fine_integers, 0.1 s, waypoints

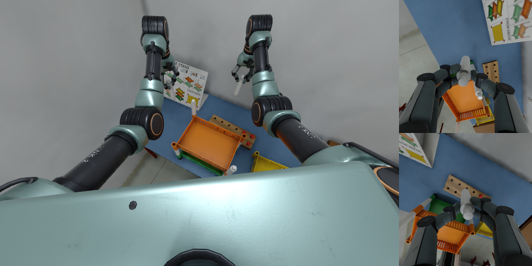R 655 -281 404, -1 0 -100, -11 -99 1, 13, tips 0 -15 144, 12 16 146, -12 16 146. L 640 81 423, 1 0 -100, 55 -84 0, 13, tips 0 15 144, 12 -16 146, -12 -14 146. Base. Camera 125 -8 898, 44 -5 -90, -11 -99 0
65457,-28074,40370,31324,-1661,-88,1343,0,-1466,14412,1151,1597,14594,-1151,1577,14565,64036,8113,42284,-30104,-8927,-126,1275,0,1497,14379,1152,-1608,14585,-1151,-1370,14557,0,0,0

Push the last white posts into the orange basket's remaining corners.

65260,-28098,40492,31359,-1490,-36,0,0,1157,12912,1151,-877,13492,-1152,-693,13567,63803,8096,42380,-30120,-9008,-64,0,0,-1208,12965,1152,983,13293,-1151,729,13547,-7973,646,-79
